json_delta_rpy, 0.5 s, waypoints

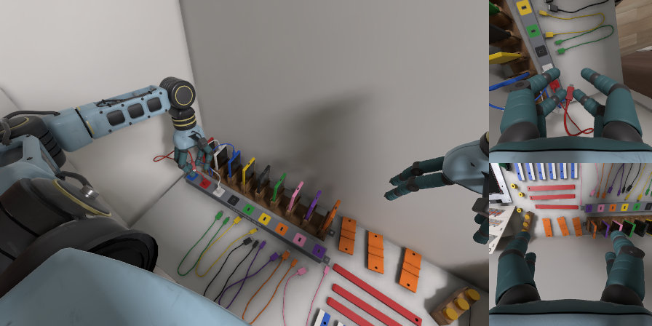R 453 -109 427, 0 0 -100, 0 100 0, 112, tips 19 -66 131, 19 66 131, -19 66 131, -19 -66 131. L 381 404 234, -17 -22 -96, -95 28 11, 29, tips 19 22 131, 19 -22 131, -19 -13 130, -19 11 130. Base. Camera 117 45 772, 52 36 -78, 57 -82 0

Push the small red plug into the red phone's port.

{"right": {"position": {"x": -0.1, "y": 0.0, "z": 0.0}, "rotation": {"roll": 0.1, "pitch": 0.0, "yaw": 0.0}}, "left": {"position": {"x": 59.9, "y": 41.5, "z": 59.6}, "rotation": {"roll": 21.7, "pitch": -10.4, "yaw": -11.6}, "thumb": {"thumb_x": 0.0, "thumb_y": -0.2, "thumb_z": 0.2}, "index": {"index_x": 0.0, "index_y": -0.3, "index_z": -0.1}, "middle": {"middle_x": 0.0, "middle_y": 12.2, "middle_z": -5.0}, "ring": {"ring_x": 0.0, "ring_y": -11.9, "ring_z": -4.9}}}
